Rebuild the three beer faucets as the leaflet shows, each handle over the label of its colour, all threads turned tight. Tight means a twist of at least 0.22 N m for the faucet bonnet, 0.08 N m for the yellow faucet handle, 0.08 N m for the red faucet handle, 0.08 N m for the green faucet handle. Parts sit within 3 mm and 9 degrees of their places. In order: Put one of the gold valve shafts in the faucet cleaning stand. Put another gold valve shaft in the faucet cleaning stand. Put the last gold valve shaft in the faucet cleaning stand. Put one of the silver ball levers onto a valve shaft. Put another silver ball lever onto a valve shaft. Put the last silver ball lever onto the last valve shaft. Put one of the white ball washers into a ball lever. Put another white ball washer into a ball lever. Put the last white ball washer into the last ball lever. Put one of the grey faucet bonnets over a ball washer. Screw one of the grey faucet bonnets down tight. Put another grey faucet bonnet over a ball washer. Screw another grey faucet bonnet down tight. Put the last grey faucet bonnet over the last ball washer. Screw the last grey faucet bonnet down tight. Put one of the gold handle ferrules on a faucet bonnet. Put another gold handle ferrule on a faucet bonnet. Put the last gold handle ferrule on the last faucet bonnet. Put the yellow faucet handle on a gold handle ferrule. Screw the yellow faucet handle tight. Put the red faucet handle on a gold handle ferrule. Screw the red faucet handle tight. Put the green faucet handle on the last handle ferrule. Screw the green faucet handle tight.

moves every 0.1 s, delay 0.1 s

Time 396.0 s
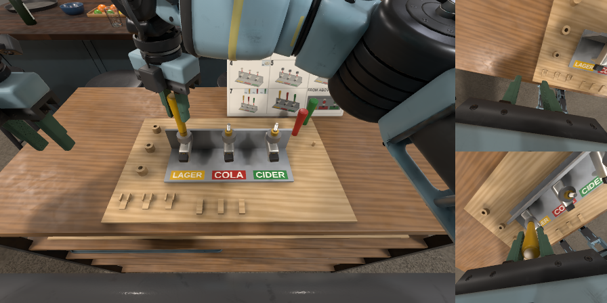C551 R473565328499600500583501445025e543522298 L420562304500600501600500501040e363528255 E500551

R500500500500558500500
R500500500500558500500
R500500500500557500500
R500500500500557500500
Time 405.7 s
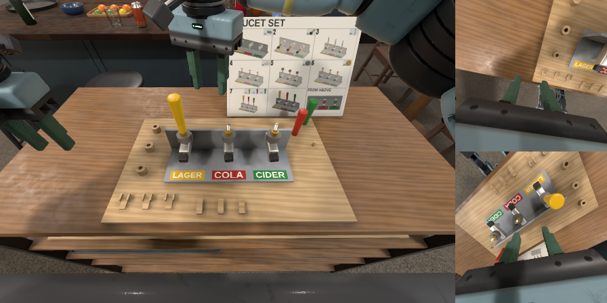C551 R491552334499600499408499539044e557514298 L420562304500600501600500501040e363528255 E500551

R529510509500459500500
R530510510500459500500
R530510510500460500500
R530511510500460500500
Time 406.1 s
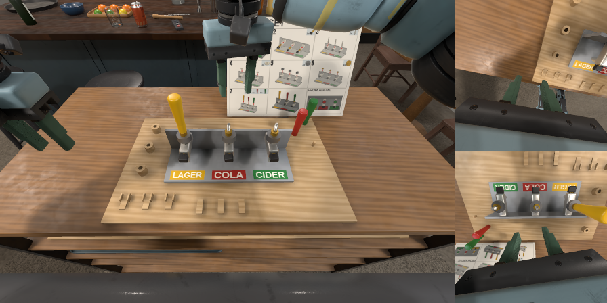C551 R505557339499600499404499470044e568518300 L420562304500600501600500501040e363528255 E500551

R529510509500459500500
R529510509500459500500
R529510510500459500500
R530511510500460500500
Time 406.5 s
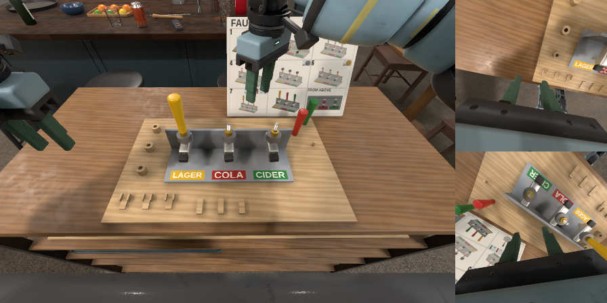C551 R517561342500600500434500425044e578523300 L420562304500600501600500501040e363528255 E500551

R530510510500460500500
R529510510500459500500
R529511509500459500500
R529510509500459500500
